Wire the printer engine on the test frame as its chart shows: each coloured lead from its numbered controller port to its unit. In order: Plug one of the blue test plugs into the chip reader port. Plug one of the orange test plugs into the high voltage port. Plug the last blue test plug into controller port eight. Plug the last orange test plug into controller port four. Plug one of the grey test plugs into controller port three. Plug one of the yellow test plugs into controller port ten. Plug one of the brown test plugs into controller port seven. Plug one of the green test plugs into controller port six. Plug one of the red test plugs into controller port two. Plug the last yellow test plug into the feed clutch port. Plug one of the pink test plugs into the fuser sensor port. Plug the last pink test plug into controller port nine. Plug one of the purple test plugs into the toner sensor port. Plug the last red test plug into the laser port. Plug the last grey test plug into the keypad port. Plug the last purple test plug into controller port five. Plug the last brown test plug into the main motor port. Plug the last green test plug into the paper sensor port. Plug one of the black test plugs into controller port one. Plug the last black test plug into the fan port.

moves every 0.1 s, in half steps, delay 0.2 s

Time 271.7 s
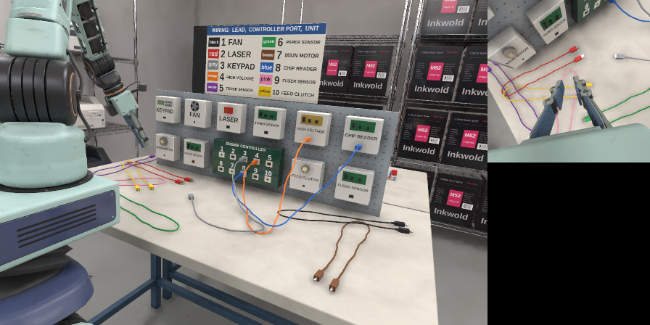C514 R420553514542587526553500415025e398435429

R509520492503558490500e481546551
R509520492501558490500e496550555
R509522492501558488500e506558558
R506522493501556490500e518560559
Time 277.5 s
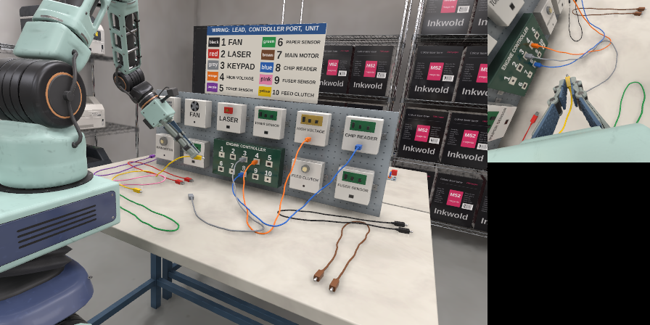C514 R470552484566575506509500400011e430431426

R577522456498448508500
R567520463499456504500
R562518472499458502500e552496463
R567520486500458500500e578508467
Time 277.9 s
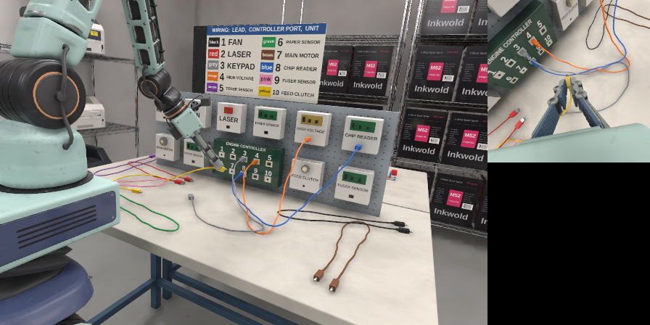C514 R488557474555578529547500412011e436425412

R568524501502460499500e592520470
R565528521505458497500e603534467
R567532551508452494500
R566534575510452493500
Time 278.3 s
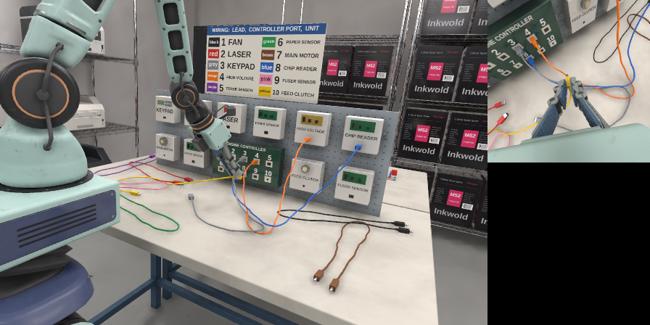C514 R502562473544578545572500430011e455429405

R557532583513468491500
R546526578515482492500
R532518561514494494500
R521512542512498493500
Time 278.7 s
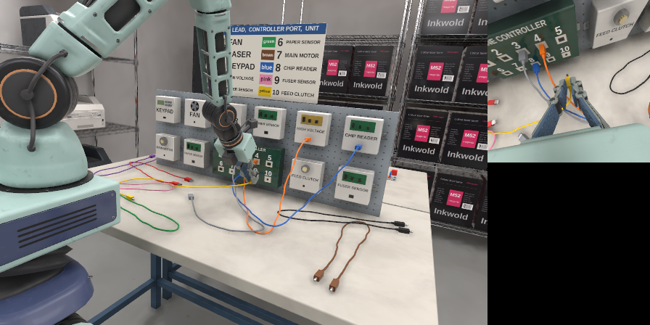C514 R514570488535572560587500450011e477443404

R511506526508500494500
R506502514505500497500
R502500507502500499500
hold
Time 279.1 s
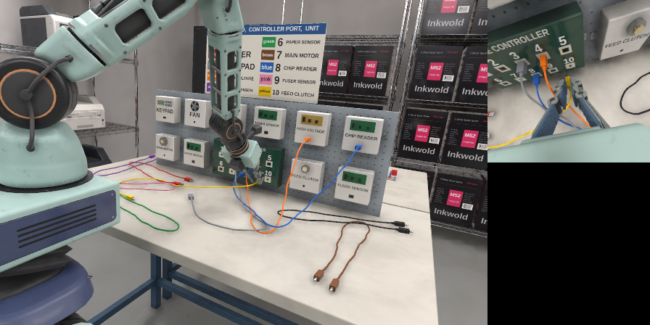C514 R517572494536567564587500451011e482449405

hold
hold
hold
R510500501502500499500
R518500501
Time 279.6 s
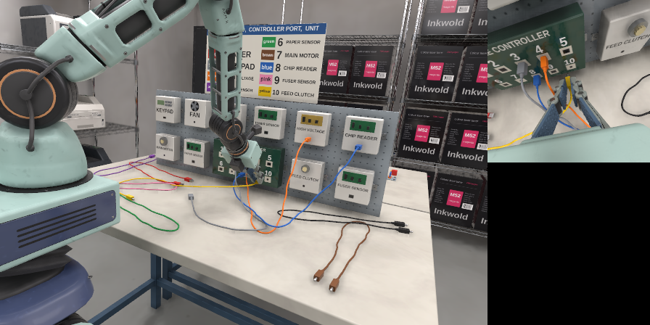C514 R517571494537567565587500451011e482449405

R520502502502498499500
R516502503
R512500508
R507498510
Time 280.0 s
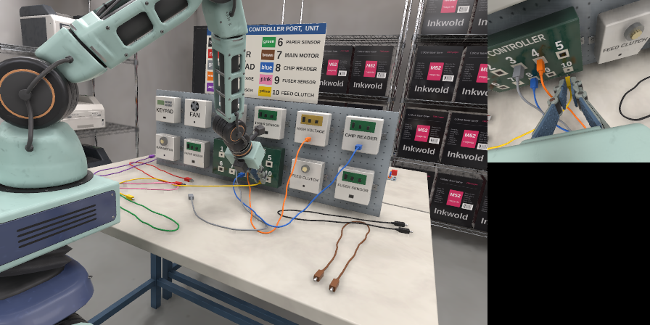C514 R521572495537566566587500452011e484451404

R505500510
R506500508
R505500510
R505500512
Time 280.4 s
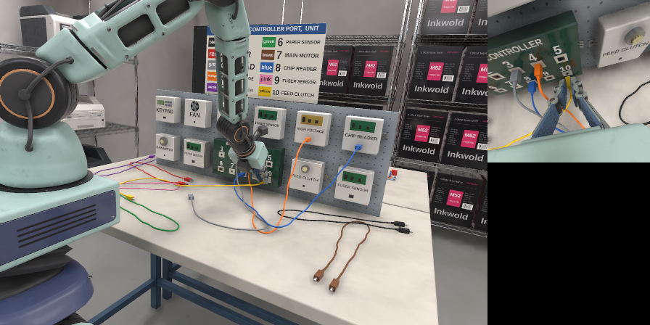C514 R523572497537565566588500452011e485452405

R510500517
R512500522
R512500522
R514500523
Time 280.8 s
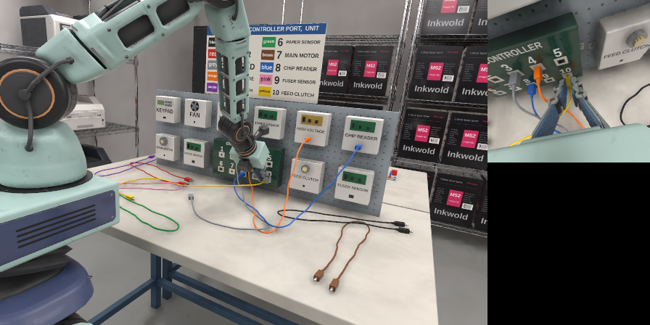C514 R523572498536566566587500451011e484452406

hold
hold
R507500512
R504500507
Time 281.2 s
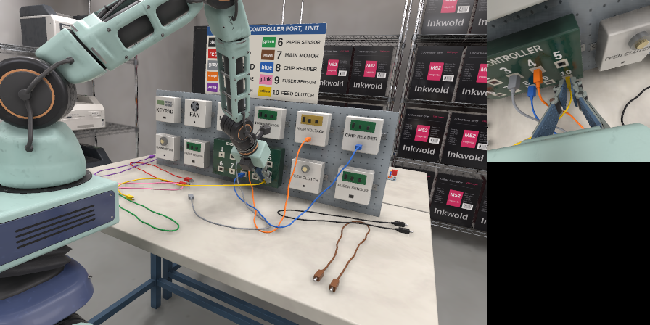C514 R524572499536567565587500452011e484452407

R503500505
R501500502
hold
hold
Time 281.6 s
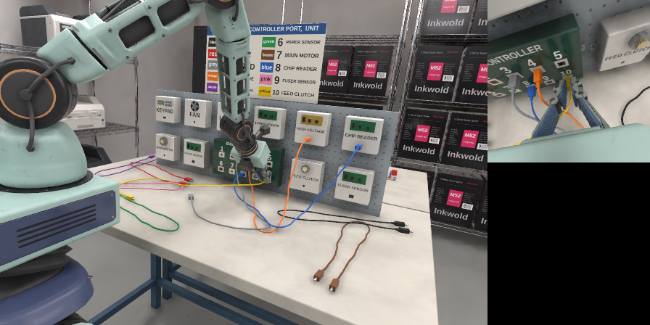C514 R524572499537566566587500451011e484452407

R504500507
R505500510500500500500
R507500512
R508500515
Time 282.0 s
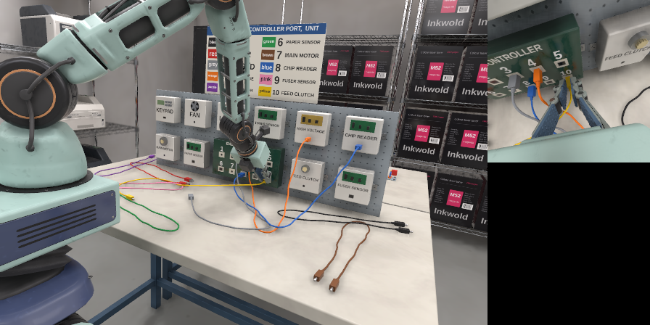C514 R524572499536566566587500451011e484452407

hold
R508500515
R507500512
R504500507
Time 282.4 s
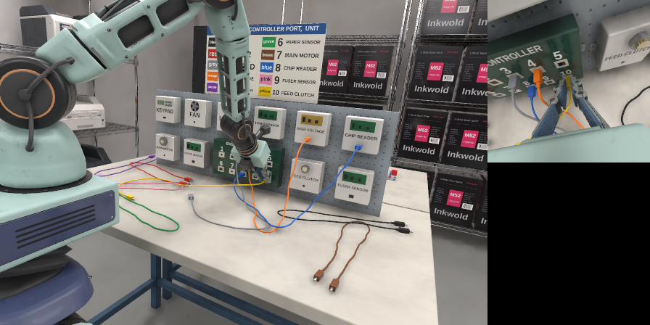C514 R524572499536567565587500451011e484452407

R503500505
R499500502
R500500500
hold
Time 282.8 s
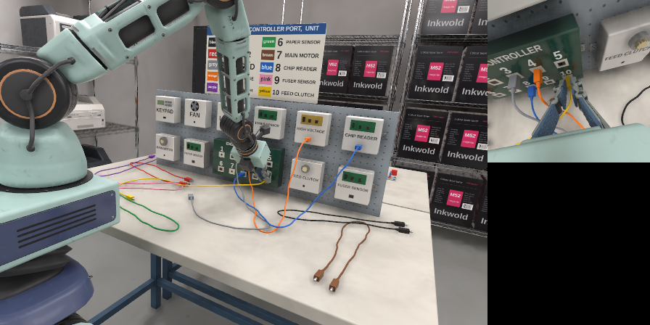C514 R524572499537566565587500451011e484452407

hold
R499500502500500500514
hold
R500500500
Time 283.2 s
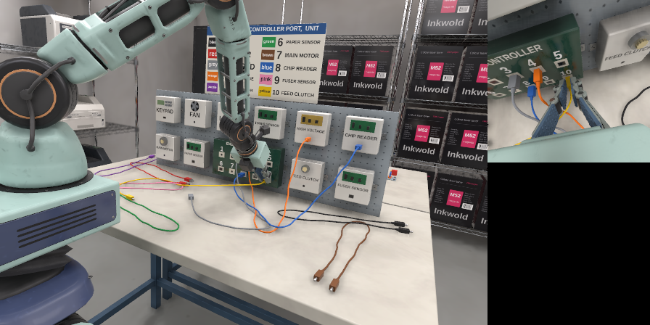C514 R524572499537566565587500451012e484452407

hold
R496496491
R489490480
R476480460e491474466
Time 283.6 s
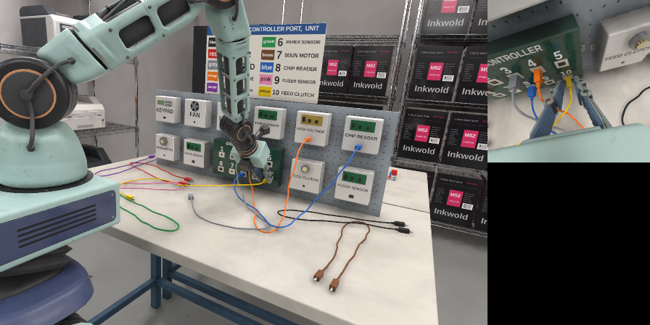C514 R524571498537566565587500451025e484452406

R464468437e479458450
R459454426500512500500e450438463
R459444428500530500500
R465442436498544501500
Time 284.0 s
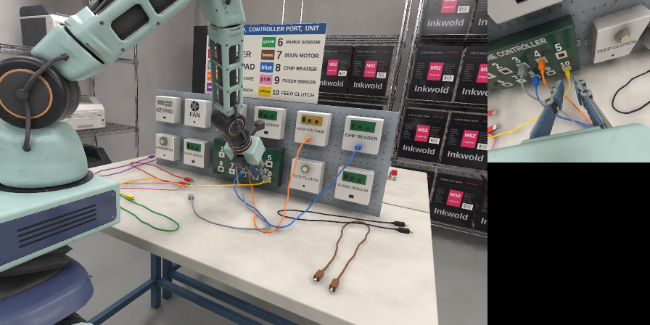C514 R517564486539566564585500448025e478442398

R472442444498554501500
R480442453498556499500
R484442454498558499500
R487444450498558501500
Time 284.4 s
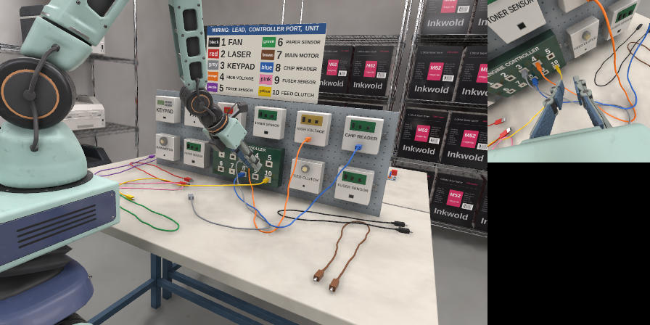C514 R510551474559566546561500421025e454428403

R493448444498560501500
R501456438498560501500
R511468432498560501500
R523478428499562502500
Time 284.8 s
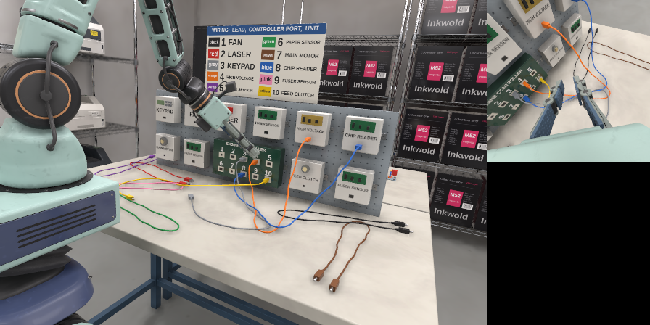C514 R509540461572567517522500403025e438422402

R529490427499562502500
R535498429500560500500
R538504432500560500500
R540506433500560500500
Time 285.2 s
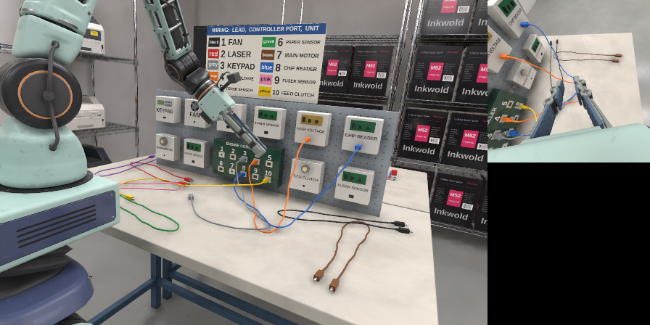C514 R515537446571568484477500403025e440423405

R540506435498560501500
R540504433499558502500
R540504435500558500500
R538504432501558498500
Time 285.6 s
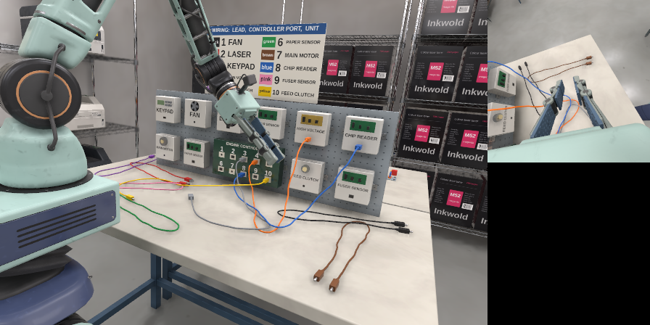C514 R524538431556569454436500423025e450429410

R538506434500558500500
R538506432500558500500
R538510432500558500500
R537514436501558498500
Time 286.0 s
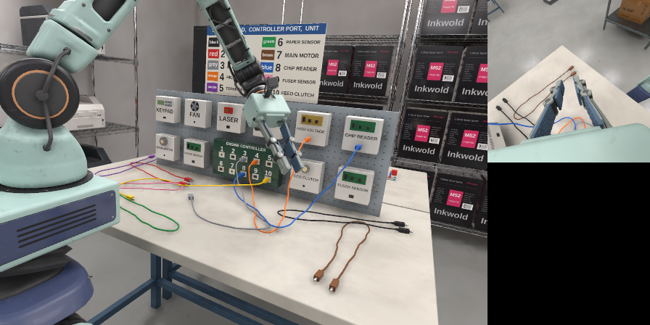C514 R533539416530569434409500458025e463436413

R536522440501558498500
R533534443500558500500
R529548450500556500500
R525558457501558498500
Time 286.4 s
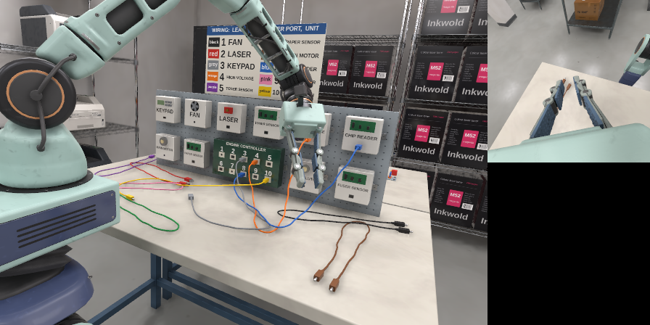C514 R541544402498570428400500503025e478449413

R520566468501558498500
R515574475501554498500e571600462
R512580479501544498500e562596451
R511576478501532498500e547584461
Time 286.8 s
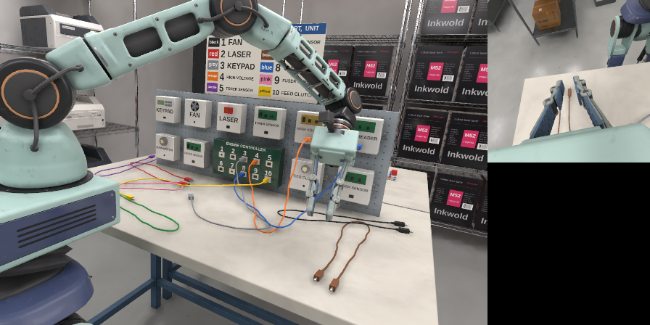C514 R545559395468570436411500545025e495471409

R509560484501516498500e528558475
R507538492501506498500e516534482
R504520495
R503510497
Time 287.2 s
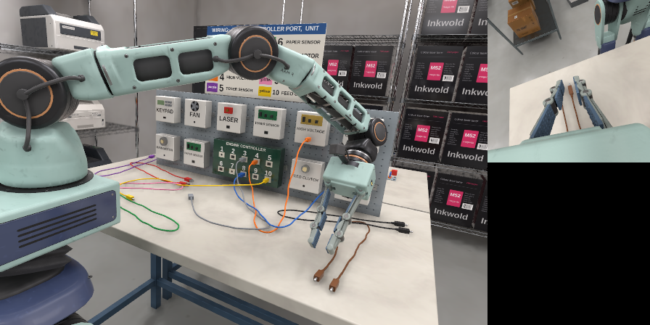C514 R547572391458570443419500559025e502485402

R500504500
hold
hold
R502510501
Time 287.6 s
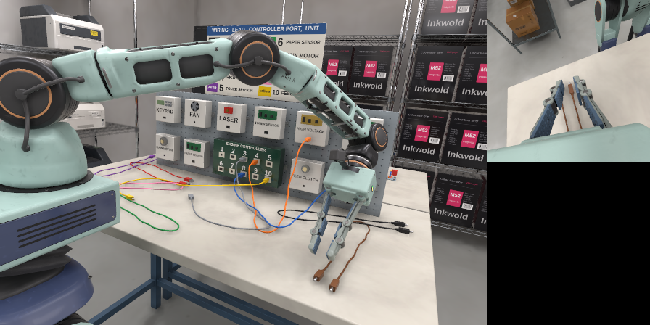C514 R547573390458571443419501559025e503486402

R504524501
R504538501502498501500
R504544501
R502536499
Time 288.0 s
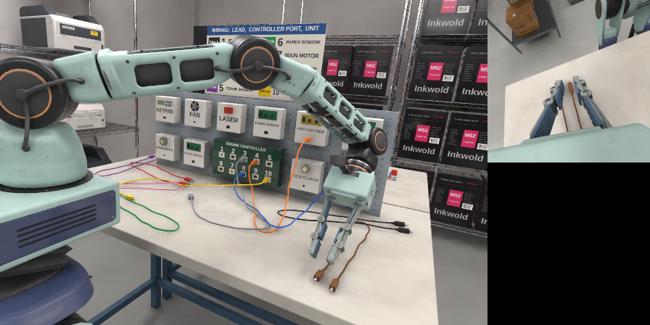C514 R548578391459571443419500559025e503489402

R500526500
R500512500
hold
hold
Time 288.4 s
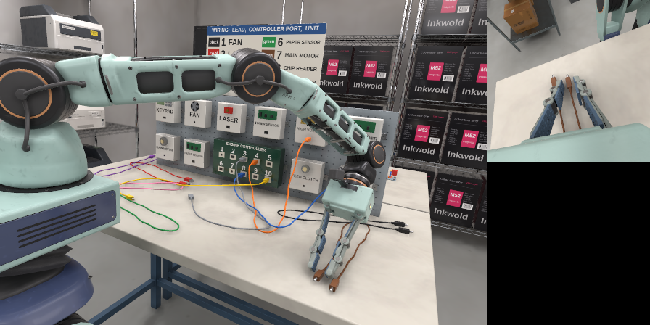C514 R548584391459571443419500558025e504494402

R500500500500500500475
hold
hold
hold
hold
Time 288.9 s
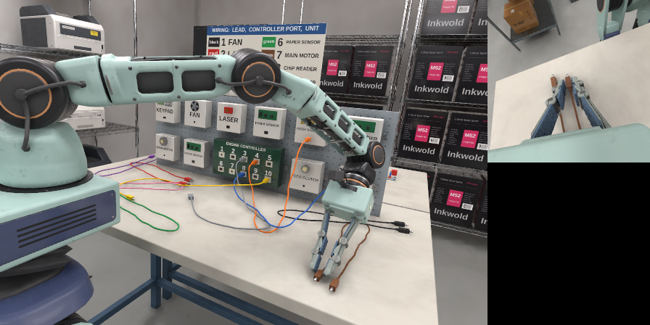C514 R548584391459571443419500558012e504494402

hold
R497492503
R491476508
R483454516500496500500
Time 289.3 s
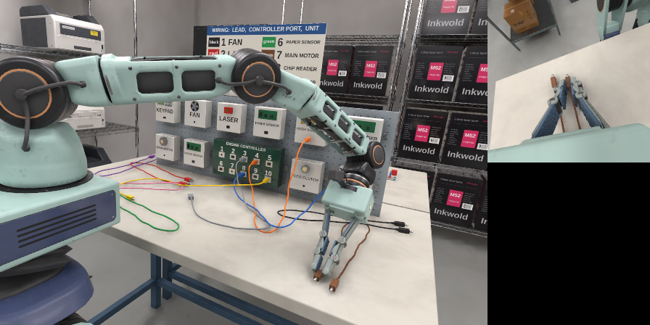C514 R548584391459571443419500558011e504493402

R472430525500488500500
R460424536499476502500
R449432546499460502500
R443450552498448501500
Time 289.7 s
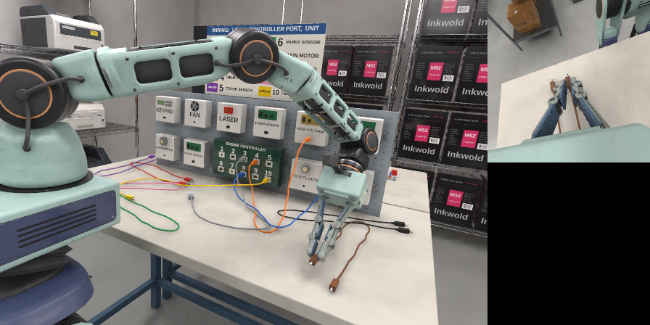C514 R543572395463571440415500553011e499476404

R438468555498442501500
R438486555499442502500
R440498557499442502500e437440536
R440502556500442500500
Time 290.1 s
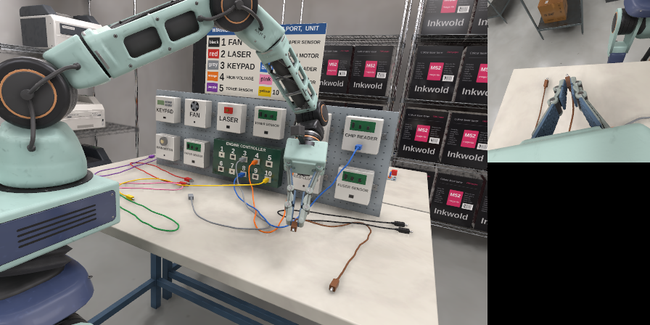C514 R530563406490570430401500515011e485456411

R440504557500442500500
R440506557499444502500
R440506557499444502500
R439506559501442502500
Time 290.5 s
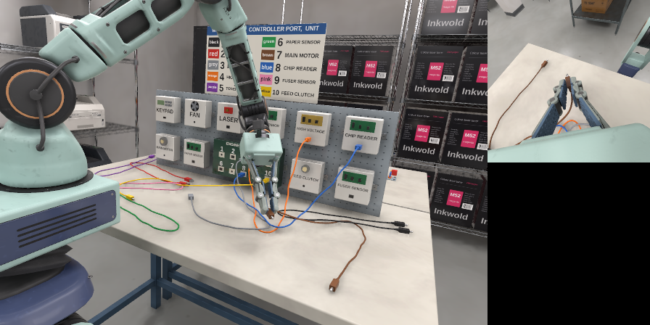C514 R517564419522570432405501470011e473447418

R439506559502442501500
R437506559502442501500
R439506559501444502500
R437506559503442505500
